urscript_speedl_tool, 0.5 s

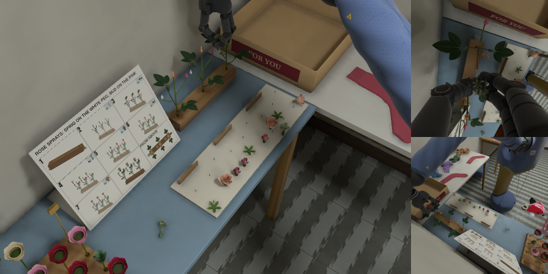R 40 966 1174, 9 98 -17, 89 -16 -42, 0, tips 0 -11 176, 15 9 178, -15 5 177. Base. Camera 1183, 0 78 62, 100 0 0

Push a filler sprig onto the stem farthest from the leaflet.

speedl(in_tool([0.011, -0.007, 0.022, 0.02, -0.01, 0.00]), a=5)
rq_move(255)
set_thumb([0.000, 0.000, 0.000])
set_index([0.000, 0.000, 0.000])
set_middle([0.000, 0.000, 0.000])
set_base([0.000, 0.000, 0.000])
